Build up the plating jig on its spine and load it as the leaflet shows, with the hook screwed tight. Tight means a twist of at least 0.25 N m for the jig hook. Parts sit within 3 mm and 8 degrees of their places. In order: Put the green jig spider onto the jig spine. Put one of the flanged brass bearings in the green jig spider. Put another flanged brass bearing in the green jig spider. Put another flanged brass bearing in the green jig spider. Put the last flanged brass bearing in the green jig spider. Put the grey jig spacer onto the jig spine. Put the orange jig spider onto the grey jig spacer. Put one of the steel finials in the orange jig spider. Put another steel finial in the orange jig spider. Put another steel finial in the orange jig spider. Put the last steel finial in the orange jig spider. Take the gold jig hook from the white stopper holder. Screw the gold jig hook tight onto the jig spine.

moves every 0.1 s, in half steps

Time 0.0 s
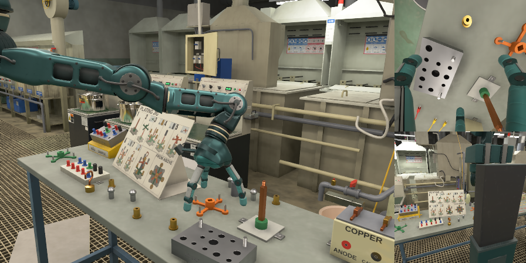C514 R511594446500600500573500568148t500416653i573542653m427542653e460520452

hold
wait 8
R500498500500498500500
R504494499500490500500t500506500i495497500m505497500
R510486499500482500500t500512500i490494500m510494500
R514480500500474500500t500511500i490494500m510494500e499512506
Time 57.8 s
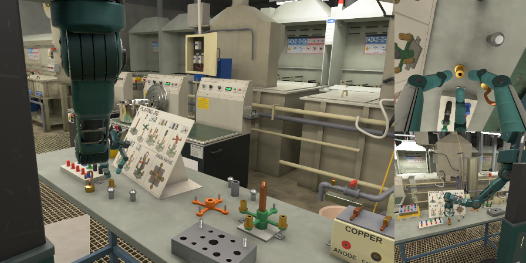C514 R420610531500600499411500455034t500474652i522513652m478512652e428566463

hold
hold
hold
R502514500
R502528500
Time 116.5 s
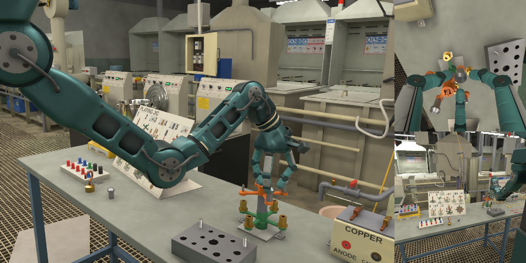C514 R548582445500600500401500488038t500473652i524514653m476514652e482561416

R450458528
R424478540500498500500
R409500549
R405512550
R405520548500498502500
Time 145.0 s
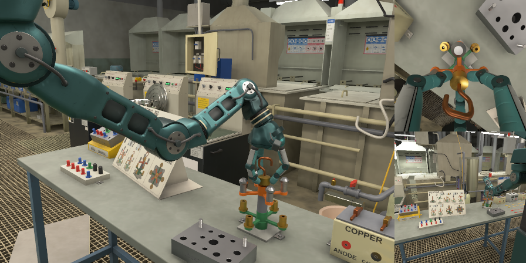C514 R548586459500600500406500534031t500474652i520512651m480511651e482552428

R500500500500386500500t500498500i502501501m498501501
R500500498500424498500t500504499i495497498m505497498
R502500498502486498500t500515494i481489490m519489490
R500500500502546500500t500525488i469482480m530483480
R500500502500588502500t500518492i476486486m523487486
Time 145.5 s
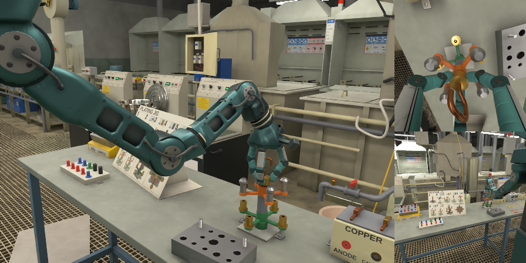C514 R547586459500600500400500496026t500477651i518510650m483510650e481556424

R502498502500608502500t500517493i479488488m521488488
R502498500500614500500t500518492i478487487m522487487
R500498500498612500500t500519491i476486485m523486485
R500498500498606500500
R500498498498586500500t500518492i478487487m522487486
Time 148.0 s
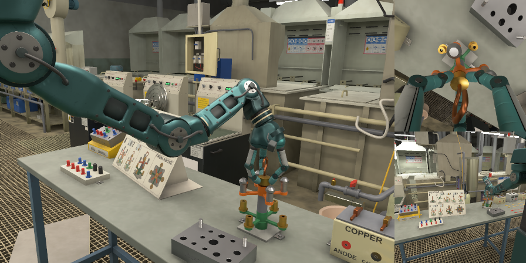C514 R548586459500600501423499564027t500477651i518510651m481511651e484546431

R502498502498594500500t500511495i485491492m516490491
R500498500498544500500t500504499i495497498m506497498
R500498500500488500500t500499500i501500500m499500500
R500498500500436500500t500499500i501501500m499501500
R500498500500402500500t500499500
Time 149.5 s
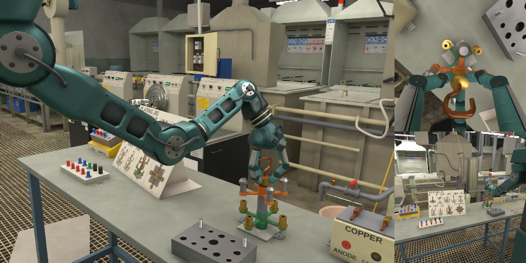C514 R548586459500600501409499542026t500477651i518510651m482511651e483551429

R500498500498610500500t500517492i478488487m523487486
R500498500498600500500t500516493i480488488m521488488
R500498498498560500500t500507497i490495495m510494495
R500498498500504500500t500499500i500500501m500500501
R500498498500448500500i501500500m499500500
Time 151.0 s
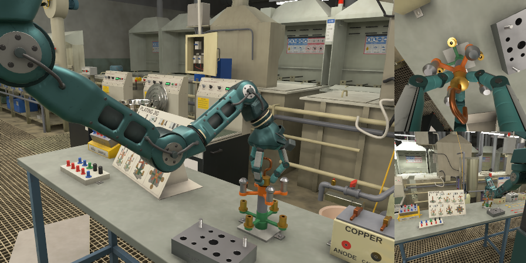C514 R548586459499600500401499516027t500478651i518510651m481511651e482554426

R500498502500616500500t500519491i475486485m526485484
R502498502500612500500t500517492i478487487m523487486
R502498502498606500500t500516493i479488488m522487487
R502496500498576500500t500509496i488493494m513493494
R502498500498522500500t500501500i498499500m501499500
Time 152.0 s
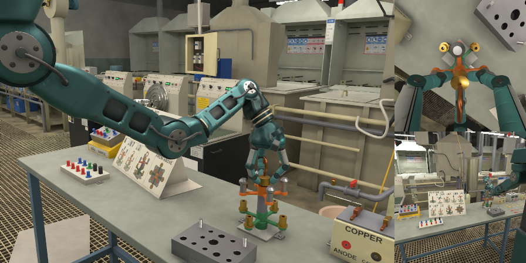C514 R548586460499600500408499539032t500475651i520512651m480512652e483551429

R500500498500384498500
R500500498500414498500i497499499m503498499
R500500498500472500500t500512496i484491493m517490492
R500500498500534500500t500522490i472484482m529483481
R500500500500580500500t500519491i475485484m527485483
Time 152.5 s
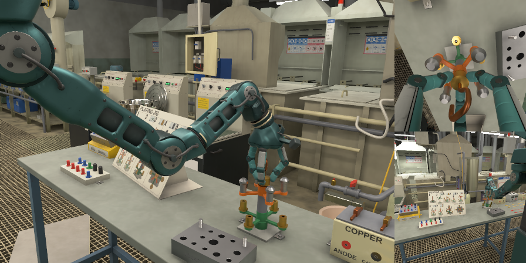C514 R548586459500600500400500493027t500477650i518511651m482510651e481556424

R500500500500606500500t500514493i479488488m522488487
R500500498500616500500
R500498498500614500500t500516492i477487486m523487485
R500498500498606500500t500518491i475486484m526485483
R498498500498592502500t500519491i474485483m527485482
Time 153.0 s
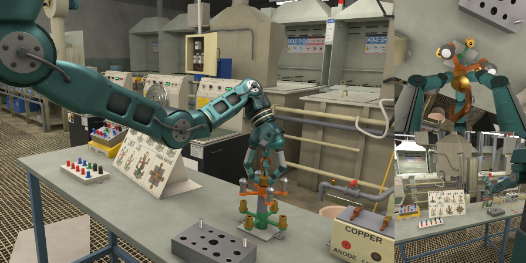C514 R548586460500600500438500579026t500478650i518511650m482510651e486542433

R498498498500556500500
Rm526485483
hold
R498498498500500502500
Rt500518491i475486484
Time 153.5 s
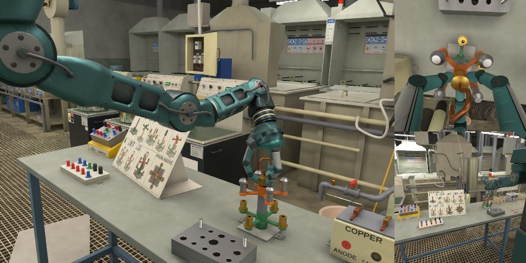C514 R548586460500600500460500592026t500478650i518511650m482510651e489534435

hold
R496498497500494500500t500512495i482490490m519490490
R496498497500480500500t500504499i494497498m506497498
R496498497500462500500t500499500i501500500m499500500
R498498498500438500500
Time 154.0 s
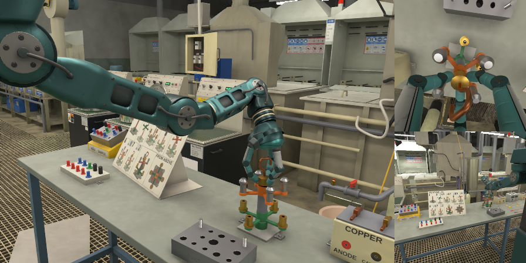C514 R548586460500600500449500586029t500476651i519511651m481511652e487538434

R498500498500420500500
R498500500500412500500
R500500500500412500500
R500500500500414500500
R500500500502414500500m502499499
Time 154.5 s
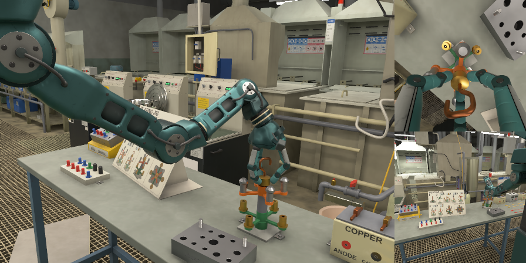C514 R548586459500600500404500528031t500475651i520512651m480512652e482553428

R500500498502414500500t500502499
R500498498500426498500t500502500i495497499m506497498
R500498498500470498500t500513495i482489491m519489490
R500498500502522500500t500522490i472484482m528484482
R500500502502570500500t500517493i478487487m522487487
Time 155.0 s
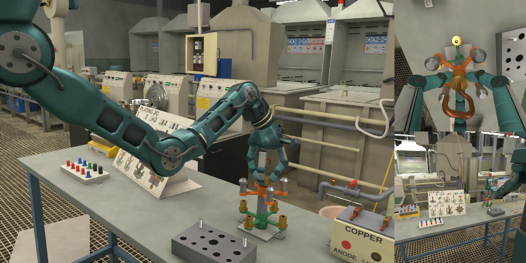C514 R548586459500600500401500489026t500477651i518510651m482510651e481557423

R500498502500600500500t500515493i481489488m520488488
R502498500500614500500t500516492i479488487m521488487
R502498500498616500500t500518491i478487486m523487486
R502498500498612500500t500519490i476486484m525486484
R502498500498600500500t500515493i480488488m520488488
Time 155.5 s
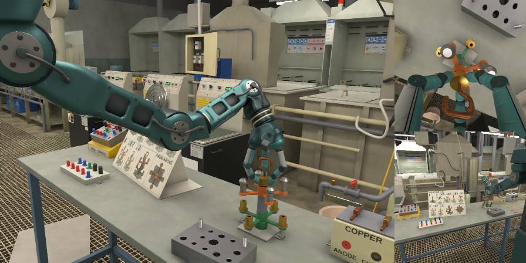C514 R548586460500600500434500575026t500477650i518510650m483510651e486543433

R500496498500552500500t500506498i492495497m508495497
R501496496500494500500t500499500i501500500m499500500
R500498498500440500500t500499500
R500500498500404500500
R498500498500386500500
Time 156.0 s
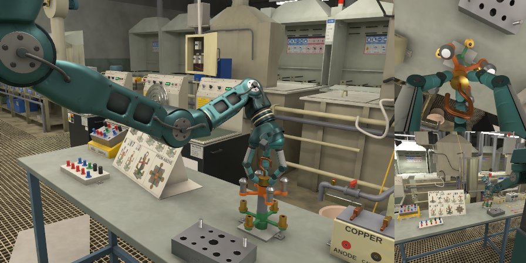C514 R548586460499600500424499565031t500474651i520511651m480511651e485546432

R500500498500384498500
R500500498500384498500
R500500498502392500500m502499499
R500500500502442500500t500512496i484491493m516491492
R500500500502504500500t500522490i473484483m528484482
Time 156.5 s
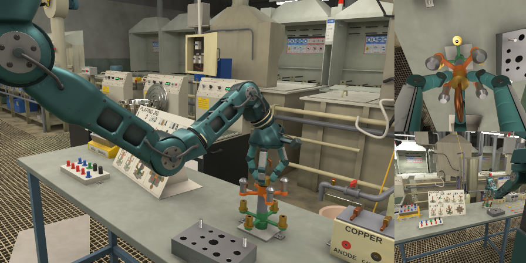C514 R548586459500600500402500482029t500476651i519511651m481511651e481557423

R500500500500560500500t500524488i470483480m531482479
R500498500500596500500t500516492i478487486m523487486
R498498500500612500500t500515493i479488488m521488488
R498498500498614500500t500516492i477487486m523487486
R500498500498612500500t500519491i475486484m525485484
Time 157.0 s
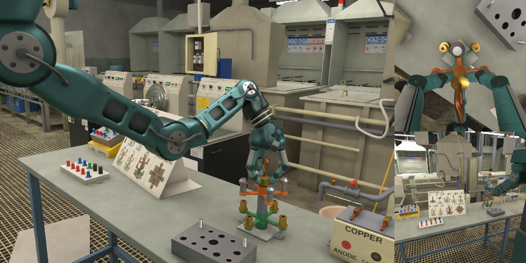C514 R548586459500600501418500557026t500477650i518510650m482510651e484548430

R500498500498606500500t500518492i476487486m524486485
R498498498500564500500t500508497i489494495m511493495
R498498498500506500500t500499500i500500501m500500501
R498498498500448502500t500499500i501500500m499500500
R498500500500408502500
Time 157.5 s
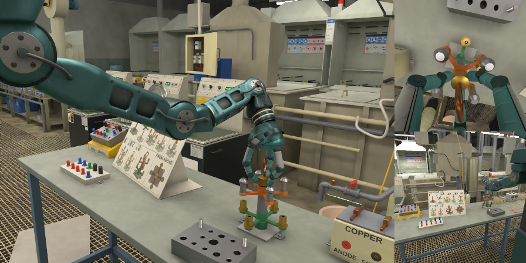C514 R548586459500600500441500581030t500475651i520511652m480511652e486541433

R498500500500390500500
R500500498500384498500
R500500498500384498500
R500500500500386500500t500498501i501501501m499500501
R500500500500430500500t500509497i487493494m514492494
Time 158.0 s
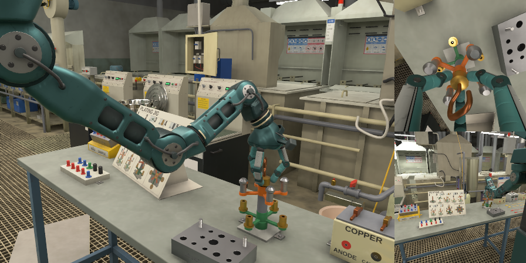C514 R548586459500600499400500492031t500475651i520512651m480512651e481556424

R502498498502492500500t500520491i474485484m526485484
R500500500502550500500t500525487i468482478m531482478
R500498500500590500500t500518491i477486485m524486485
R502498500500610500500t500517492i479488487m522488487
R502498500500616500500t500518491i477487486m523487485
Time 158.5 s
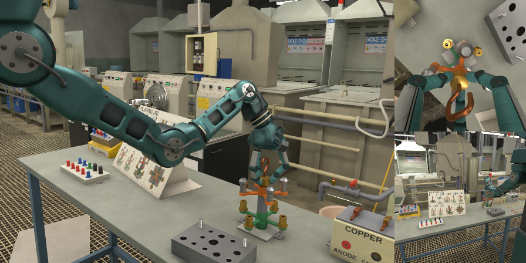C514 R548586459499600501406499535026t500477651i518510650m483510651e482552428

R500498500498612500500t500519491i476486485m524486485
R502498500498608500500t500518491i477487485m523486485
R500496498498574500500t500510496i488493494m512493494
R501496496500518498500t500500499i499500500m500500501
R500498498500460500500t500499500i501500500m499500500
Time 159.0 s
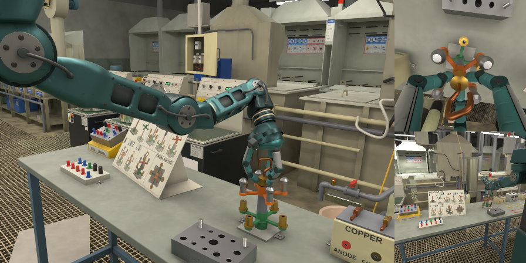C514 R548586460500600500452500588028t500476651i519511651m482510651e488537434

R500498498500416500500t500499500
R498500498500390500500m500500499
R500500498500384500500
R500500498500384500500
R500500498502386500500m502499499
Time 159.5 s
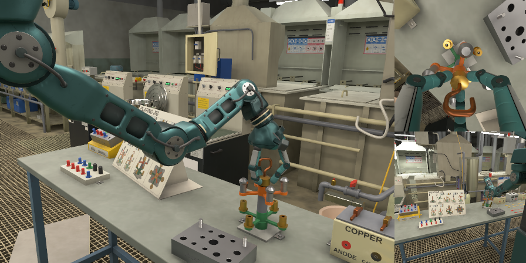C514 R548586459499600499401499516031t500474651i520511651m480512651e482554427

R500500498502418498500t500498501i501501501m499501501
R502500500502478498500t500509497i488493495m512493495
R500502502502540500500t500519492i476486486m525486486
R500502502500584500500t500516494i480488489m521488488
R500500502500606500500t500513494i482490489
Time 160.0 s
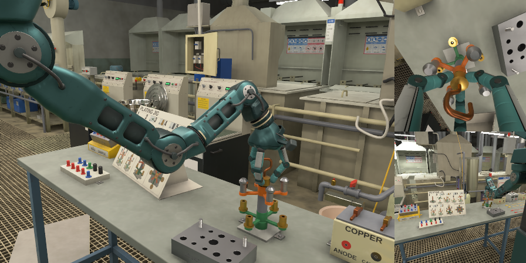C514 R548586459500600500401500511026t500477651i517510651m481511651e481555426

R500498502500616500500t500514493i480489488m522488487
R500498502500614500500t500515493i479488487m523487486
R500498502498610500500t500517492i477487486m525486485
R502498502498592500500m525486484
R502498500498552500500
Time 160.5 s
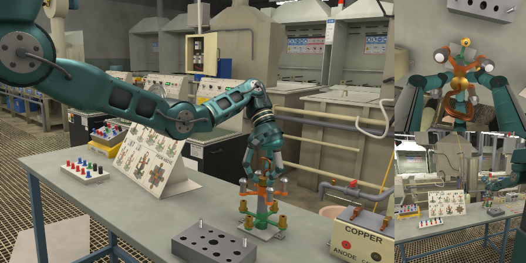C514 R548586459500600500453500588026t500477650i517510650m481511651e488537434

R500498500500518500500m524486485
hold
Rt500516492i478488486
R502498498500494500500t500510496i486492493m515491492
R502498498500478500500t500502499i497499499m503498499
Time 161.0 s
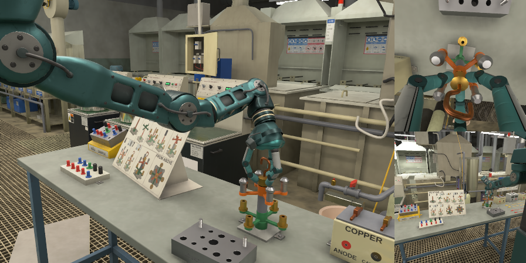C514 R548586459500600500458500591026t500477650i517510651m481511651e488535435

R502498498500458500500t500499500i501500500m499500500
R502498500500436500500t500499500
R502500500500420500500
R500500500500414500500
R500500498500414500500
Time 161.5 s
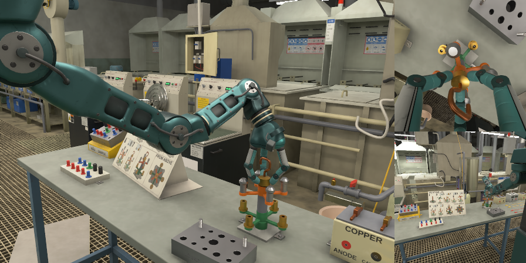C514 R548586460500600500415500553031t500475651i520512652m480512651e483549430

R500500498500414500500
R500500498500414500500
R500502498500414500500i497498499
R500500500502432500500t500505499i491495497m508495497
R500500498502480500500t500516493i479488488m522488488
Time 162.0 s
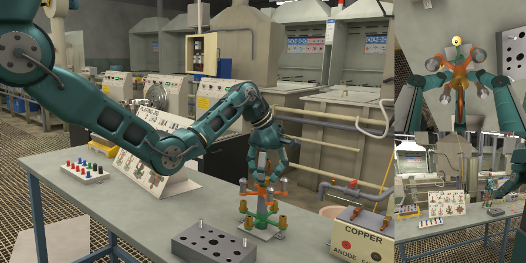C514 R548586459500600500402500482030t500476651i519511651m480512651e481557423

R502500500500532500500t500525487i468482477m532482477
R502498500500578500500t500523488i471483479m530483479
R502498500500604500500t500521490i473484482m527484482
R502498500500616500500t500520490i474485483m526485483
R502496500498616500500t500519491i475485484m525485484
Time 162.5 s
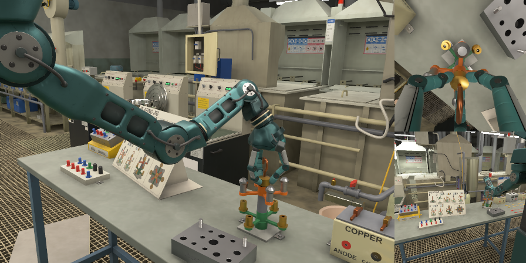C514 R548586459499600501411499546026t500478650i518510650m482510650e483550429

R502496500498610500500i476486484
R502496498498594500500t500514493i481489489m519489489
R500496498498544500500t500505498i493496497m507496497
R500498498498488500500t500499500i501500500m499500500
R500498498500436500500t500499500
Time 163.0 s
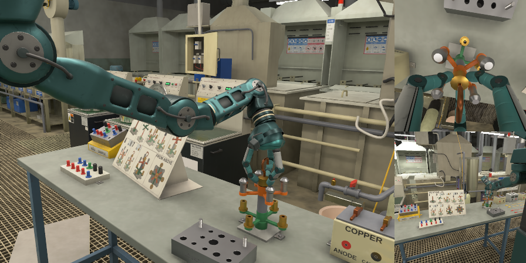C514 R548586460500600500448500585028t500476651i519511651m481511651e487538434

R500498498500402500500
R500500498500388500500
R500500498500386500500
R500500498500384500500
R500500498500394498500t500501500i496498499m503498499
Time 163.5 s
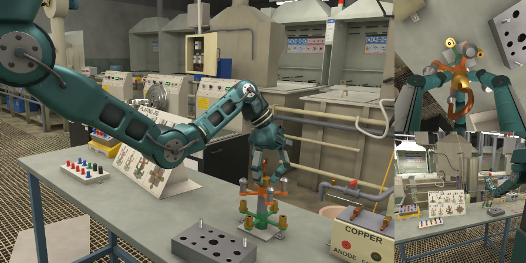C514 R548586459500600500400500506031t500475651i520512651m480512651e482555425

R500500498500448498500t500512496i482490491m517490492
R500500498502510500500t500522490i470483481m529484482
R500500500502564502500t500524487i468482477m532481477
R500498500500598502500t500521488i471483480m530483479
R500498502500614500500t500519490i474485483m527484482
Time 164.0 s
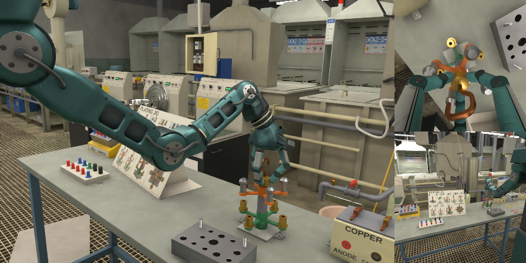C514 R548586459499600500402499521026t500479650i518510650m481511651e482554427

R500498502500616498500t500518491i475486484m526485483
R500498502498610500500t500517491
R500498502498602500500t500515493i478487487m524486486
R500498500498560500500t500507497i489494495m511493495
R500498500500504500500t500501500i499500500m500500501
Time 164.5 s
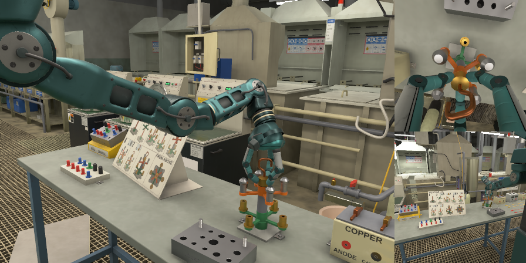C514 R548586459500600500453500588027t500478650i518511651m481511651e488537434

R500498500500448500500t500499500i501500500m499500500
R500500500500410500500
R500500500500390500500
R500500500500386500500
R500500498500386500500
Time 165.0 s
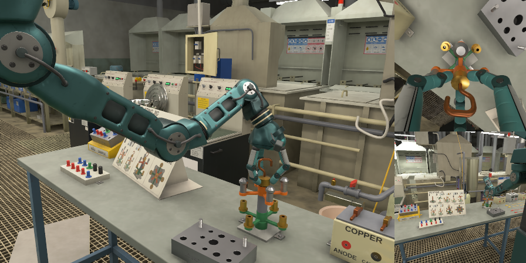C514 R548586459500600500405500532031t500476651i521512651m480512651e482552428

R500500498500386500500t500496501i502501501m499501501
R500500498500430500500t500498501i499499500m500500501
R500500498500492500500t500510496i485491493m515491493
R500502500502550500500t500523490i472484483m528484483
R500502500500590500500t500525487i469482477m533481476
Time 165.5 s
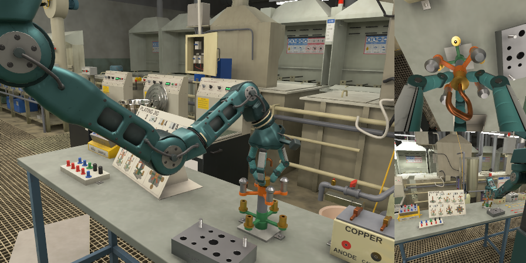C514 R548586459500600500400500496027t500478650i518511651m481511651e481556424

R500498500500610500500t500517492i476486485m525486485
R500498500498616500500t500516493i477487486m523487486
R500498500498612500500t500517491i475486484m525486484
R500498500498606500500m526485484
R500498500498576500500t500510495i485492492m515491492
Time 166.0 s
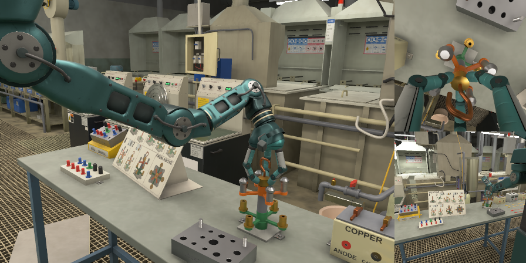C514 R548586459500600500442500582026t500478650i518510651m481511651e487540433

R500498500500520500500t500501500i498499500m502499500
R500498500500464500500t500499500i501500500m499500500
R500498500500420500500t500499500
R500500500500394500500m500500499
R500500498500386500500
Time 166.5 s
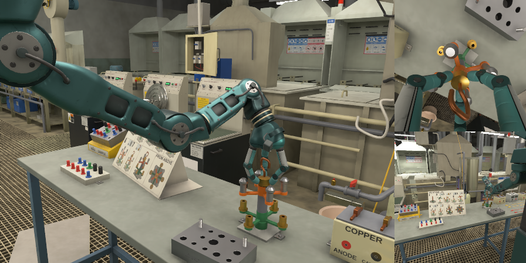C514 R548586460500600500417500556031t500475651i521512651m480512651e484548431

R500500498500384500500
R500500498500384500500
R500500498500414500500t500505499i490494496m509495497
R500500498500472498500t500516493i477487487m522487488
R500500500502534500500t500525487i468481477m533481477
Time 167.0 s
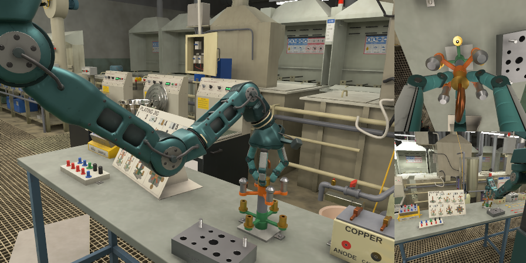C514 R548586459500600500402500482028t500477650i519511651m481511651e481557423

R500500500502582500500i470483478m531482478
R502498502500606500500t500521490i474485483m527484482
R502498500498614500500t500519490i475485484m526485483
R502498500498614500500t500520490i474485483
R502498500498610500500i475485484
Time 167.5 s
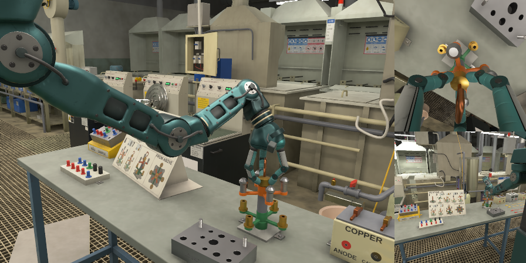C514 R548586459500600501424499564026t500478650i518510650m482511650e484546431

R502498500498594500500t500519490
R502496498498558500500
Rt500519491i475486485m525485484
hold
hold
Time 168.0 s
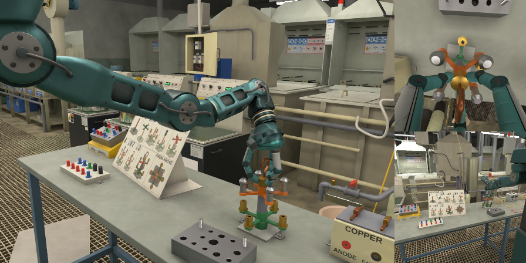C514 R548586459500600500459500591026t500478650i518510650m482511650e489534435

R502496498500484500500t500513494i482490490m518489490
R502496498500462500500t500504499i495497498m506497498
R502498498500430498500t500499500i501500500m499500500
R502498498500402498500
R500498498500388500500
